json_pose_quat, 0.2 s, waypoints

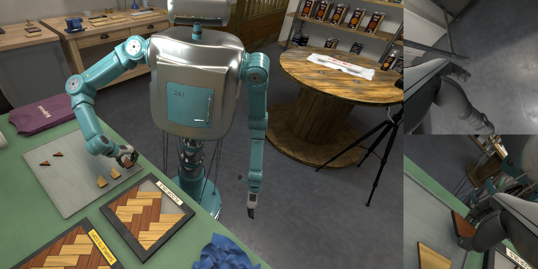R 262 -256 853, 0 0 -100, -83 56 0, 32, tips 15 23 125, 24 69 125, 6 70 125. L 152 391 576, -34 24 -91, -94 -1 34, 96, tips 15 12 123, 21 -106 124, 4 -106 125. Base. Camera 886 191 1680, -74 -12 -66, -22 97 7
{"right": {"position": [0.262, -0.256, 0.853], "rotation": [0.002, -0.471, 0.882, 0.000], "gripper": 0.032, "thumb": [0.015, 0.023, 0.125], "index": [0.024, 0.069, 0.125], "middle": [0.006, 0.070, 0.125]}, "left": {"position": [0.152, 0.391, 0.576], "rotation": [0.038, 0.678, -0.704, -0.208], "gripper": 0.096, "thumb": [0.015, 0.012, 0.123], "index": [0.021, -0.106, 0.124], "middle": [0.004, -0.106, 0.125]}, "base": [0.000, 0.000, 0.000]}

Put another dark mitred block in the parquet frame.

{"right": {"position": [0.287, -0.223, 0.868], "rotation": [0.002, -0.381, 0.925, -0.001], "gripper": 0.017, "thumb": [0.016, 0.028, 0.124], "index": [0.023, 0.066, 0.125], "middle": [0.006, 0.068, 0.124]}, "left": {"position": [0.152, 0.391, 0.575]}}
